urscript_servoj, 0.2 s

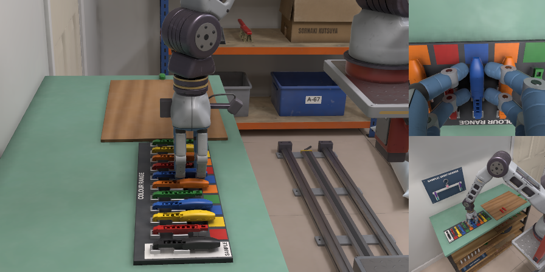R joints -35 46 103 0 31 -55, 730 320 29, 0 0 -100, 0 100 0, 18, tips 18 -17 147, 18 17 147, -18 17 146, -18 -16 146. Torso joints 434. Base. Camera 797 1325 511, -8 -92 -38, -100 8 2
servoj([-0.6081, 0.7947, 1.8040, 0.0036, 0.5399, -0.9651])
rq_move(218)
set_thumb([0.018, -0.017, 0.147])
set_index([0.018, 0.017, 0.147])
set_middle([-0.018, 0.017, 0.146])
set_ring([-0.018, -0.016, 0.146])
set_torso([0.434])
set_base([0.000, 0.000, 0.0000])

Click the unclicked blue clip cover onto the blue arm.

rq_move(214)
set_index([0.018, 0.019, 0.147])
set_ring([-0.018, -0.017, 0.146])
set_base([0.000, 0.000, 0.0003])
